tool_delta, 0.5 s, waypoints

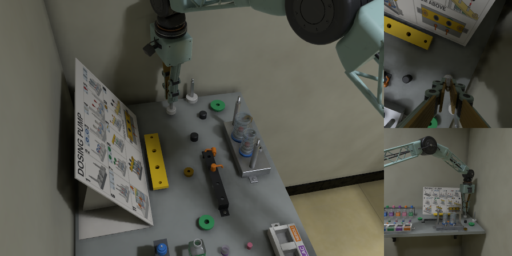R -40 791 892, 0 100 0, -46 0 89, 11. Base. Camera 885, 3 73 68, 100 -4 0

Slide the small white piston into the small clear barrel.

R426339404500500500497 B500500500
